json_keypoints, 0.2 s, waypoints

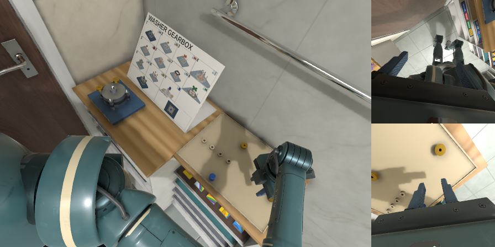R 133 -621 77, 1 1 -100, -99 -16 -1, 37. L 240 243 454, 0 0 -100, 0 -100 0, 110. Base. Camera -56 -344 679, 57 -7 -82, -2 -100 8
{"right": {"points": [132.2, -621.6, 196.9, 161.1, -616.4, 77.1, 104.8, -625.4, 76.7]}, "left": {"points": [240.3, 243.1, 573.5, 240.4, 178.0, 453.6, 240.3, 308.0, 453.5]}, "base": [0.0, 0.0, 0.000]}

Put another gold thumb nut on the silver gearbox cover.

{"right": {"points": [113.0, -650.2, 182.5, 141.0, -641.8, 62.7, 86.2, -657.8, 62.3]}, "left": {"points": [240.5, 243.1, 573.4, 240.6, 178.1, 453.5, 240.5, 308.1, 453.4]}}
